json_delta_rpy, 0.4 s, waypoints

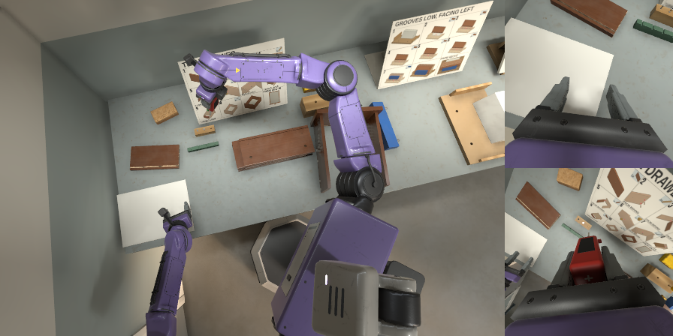R 596 -317 1177, 21 -2 -98, -7 -100 1, 46. L 589 60 891, 51 -40 -76, -63 -78 -1, 70. Base. Camera 260 9 2008, 12 -21 -97, -89 -46 -1

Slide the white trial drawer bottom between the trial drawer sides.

{"right": {"position": {"x": -2.7, "y": 0.4, "z": 2.3}, "rotation": {"roll": -0.1, "pitch": -0.2, "yaw": 0.0}, "grip": 0.39}, "left": {"position": {"x": -2.4, "y": 0.7, "z": 1.7}, "rotation": {"roll": 0.0, "pitch": -0.2, "yaw": 0.0}}, "base": {"forward": 68.2, "left": -3.9, "turn_left": -6.6}}
